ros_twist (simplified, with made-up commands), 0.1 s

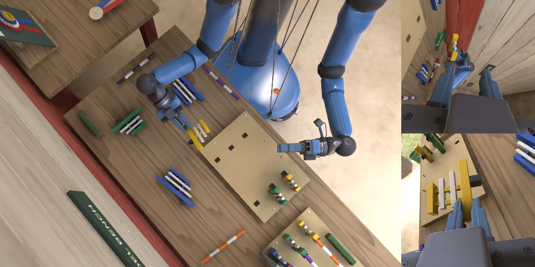R 454 -322 138, 57 65 -50, 55 -75 -35, 15. L 523 23 198, 8 -100 -3, 9 -2 100, 40. Base. Camera 728 -261 1506, -18 -1 -98, -5 100 0

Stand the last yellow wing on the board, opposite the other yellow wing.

right_twist: {linear: {x: 0.002, y: 0.233, z: 0.108}, angular: {x: 1.37, y: 0.71, z: -0.08}}
right_gripper: {position: 0.000}
left_twist: {linear: {x: 0.006, y: -0.048, z: 0.006}, angular: {x: -0.02, y: -0.07, z: -0.08}}
left_gripper: {position: 0.040}
cmd_vel: {linear: {x: 0.000, y: 0.000}, angular: {z: 0.00}}
